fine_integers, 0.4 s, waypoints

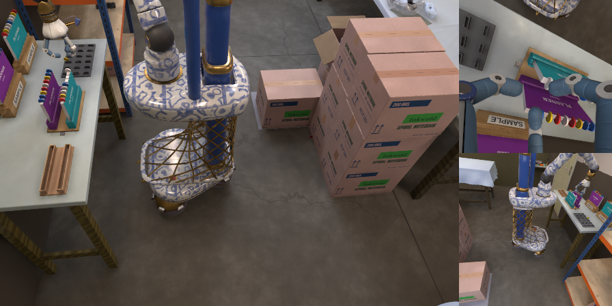R 445 -53 963, -9 14 -99, 8 99 14, 35, tips 0 -25 133, 22 13 133, -22 12 133. Base. Camera -21 1178 1915, -12 -58 -80, -99 12 6
44479,-5302,96262,-1110,-30381,-2131,3498,0,-2542,13282,2226,1277,13313,-2211,1246,13254,0,0,0

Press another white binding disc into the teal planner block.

44518,-4442,96737,82,-31293,49,3478,0,-2535,13282,2239,1275,13306,-2177,1305,13333,4,0,-4
